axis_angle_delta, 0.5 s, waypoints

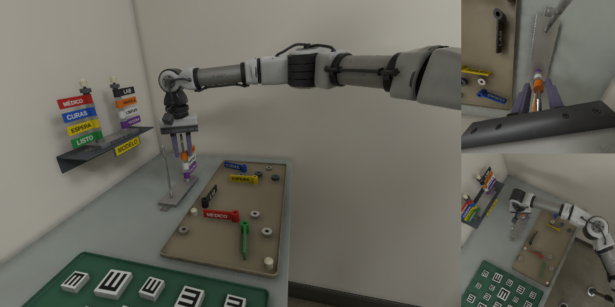R 883 173 115, 0 0 -100, 51 86 0, 30. Camera 256 467 381, 73 -57 -38, -63 -78 -5

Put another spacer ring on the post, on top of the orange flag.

position: -7.0 -3.4 3.4; rotation: 0.03 0.03 -1.00 4.6; gripper: 3.8
